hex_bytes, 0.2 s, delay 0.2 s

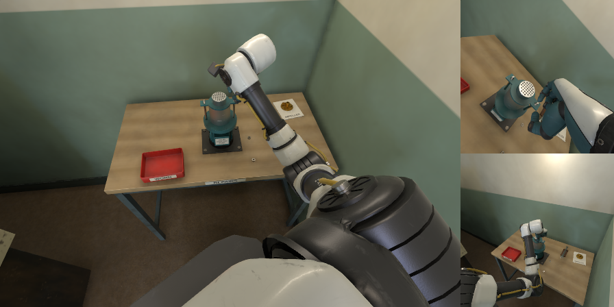R 10 464 572, -1 100 -1, -36 0 93, 13, tips 18 27 106, 17 67 108, 7 43 74, -10 40 66, -21 40 59. Base. Head -36 54. Camera 732, 0 81 59, 100 0 0

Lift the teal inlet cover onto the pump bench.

85E88082E800800800DD2800800800800800800800800800800800800800800800800800800800800
